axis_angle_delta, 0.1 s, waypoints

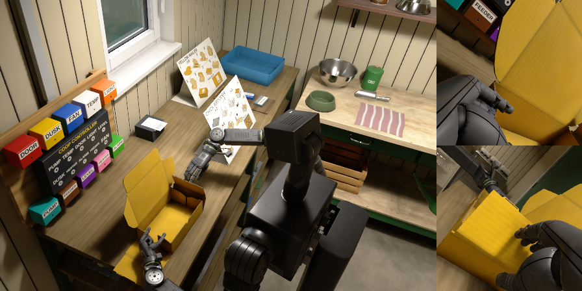R 512 -194 103, 1 33 -94, 4 94 33, 54, tips 13 37 104, 19 103 98, 3 104 102, -12 102 97, -26 91 84. L 485 114 69, 19 -98 -9, -98 -19 -1, 36, tips 20 -7 106, 15 -72 108, 5 -38 53, -8 -37 47, -18 -35 43. Base. Camera -116 712 1210, 39 -66 -64, -83 -56 6

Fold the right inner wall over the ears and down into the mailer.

right position: 0.2 3.6 -1.9; rotation: 0.40 0.02 0.92 6.5; gripper: 5.4; thumb: 0.0 0.0 0.0; index: 0.0 -0.1 0.1; middle: 0.0 0.0 0.0; ring: 0.0 0.0 0.0; little: -0.1 0.4 -0.2
left position: 0.0 0.0 -0.4; rotation: -0.18 0.95 -0.27 0.8; gripper: 3.5; thumb: -0.7 0.0 0.0; index: -0.2 -0.3 -0.1; ring: 0.0 0.1 0.1; little: 0.0 0.0 0.0
base: 0.0 0.0 0.0
